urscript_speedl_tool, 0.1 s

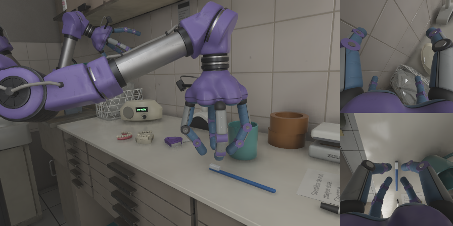R 98 196 503, 0 100 0, 100 0 -4, 43, tips 0 -32 179, 31 0 179, 0 31 179, -32 0 179. L -207 -73 1158, 79 54 28, 34 0 -94, 195, tips 0 110 179, 110 0 179, 0 -110 179, -110 0 179. Camera 258, -1 21 98, 100 6 0

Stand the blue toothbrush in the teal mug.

speedl(in_tool([-0.002, -0.001, 0.021, 0.00, 0.00, 0.00]), a=5) # right
rq_move(199) # right
set_thumb([0.000, 0.000, 0.000]) # right
set_index([0.000, 0.000, 0.000]) # right
set_middle([0.000, 0.000, 0.000]) # right
set_ring([0.000, 0.000, 0.000]) # right
speedl(in_tool([0.000, 0.000, 0.000, 0.00, 0.00, 0.00]), a=5) # left
rq_move(0) # left
set_thumb([0.000, 0.000, 0.000]) # left
set_index([0.000, 0.000, 0.000]) # left
set_middle([0.000, 0.000, 0.000]) # left
set_ring([0.000, 0.000, 0.000]) # left
